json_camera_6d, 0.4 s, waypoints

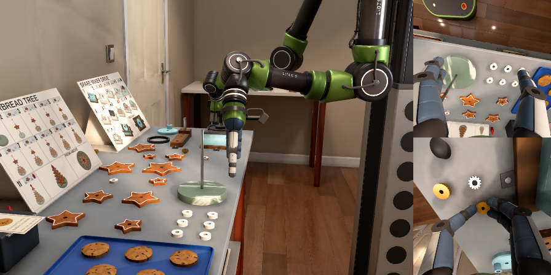R 48 -36 1887, -1 97 25, -33 23 -91, 16, tips 0 -17 145, 12 16 146, -12 16 146. L 67 61 1053, -1 97 25, -8 25 -97, 126, tips 0 75 145, 12 -74 147, -12 -74 147. Base. Camera 1302, 1 -97 -25
{"right": {"position": [0.048, -0.036, 1.887], "rotation": [0.944, 0.090, -0.319, -0.331, 0.232, -0.915], "gripper": 0.016, "thumb": [0.000, -0.017, 0.145], "index": [0.012, 0.016, 0.146], "middle": [-0.012, 0.016, 0.146]}, "left": {"position": [0.067, 0.061, 1.053], "rotation": [0.996, 0.026, -0.080, -0.084, 0.246, -0.966], "gripper": 0.126, "thumb": [0.000, 0.075, 0.145], "index": [0.012, -0.074, 0.147], "middle": [-0.012, -0.074, 0.147]}, "base": [0.000, 0.000, 0.000]}

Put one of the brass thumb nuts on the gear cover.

{"right": {"position": [0.048, -0.047, 1.884], "rotation": [0.946, 0.090, -0.311, -0.323, 0.223, -0.920], "gripper": 0.002, "thumb": [0.000, -0.009, 0.142], "index": [0.012, 0.010, 0.144], "middle": [-0.012, 0.010, 0.144]}, "left": {"position": [0.067, 0.061, 1.053], "rotation": [0.997, 0.025, -0.077, -0.081, 0.250, -0.965], "gripper": 0.126, "thumb": [0.000, 0.075, 0.145], "index": [0.012, -0.074, 0.147], "middle": [-0.012, -0.074, 0.147]}, "base": [0.000, 0.000, 0.000]}
